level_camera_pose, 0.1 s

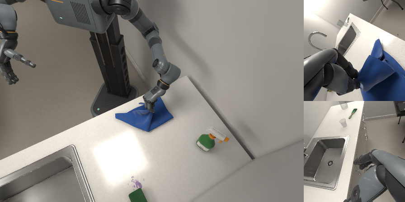R -517 627 465, 57 65 -51, -82 41 -40, 96, tips 17 -13 122, 29 106 124, 6 107 125, -18 107 121. L 17 874 438, 1 93 -36, 86 17 49, 0, tips 16 -41 124, 24 -54 126, 6 -44 123, -13 -47 121. Camera 1890, 2 88 48, 100 -3 0
R371657366557565449418541460096t500500500i500500500m500500500r500500500 L504718360501593464586517549000t500500500i500500500m500500500r500500500

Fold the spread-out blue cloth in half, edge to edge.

L504718360501593465586517549000t506463480i498525488m500507496
